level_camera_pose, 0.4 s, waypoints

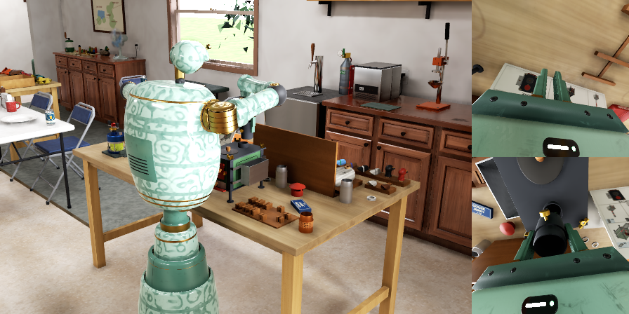R 52 584 2229, 0 100 -1, -76 0 64, 55. L -244 732 2382, 0 100 0, -76 0 65, 14. Base. Camera 872, 0 31 95, 100 0 0
R513646807500600499424500564055 L439683845500600500424500565014 B500500500

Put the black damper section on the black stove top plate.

R511647806500600500424500565045 L439683845501600501423500564014
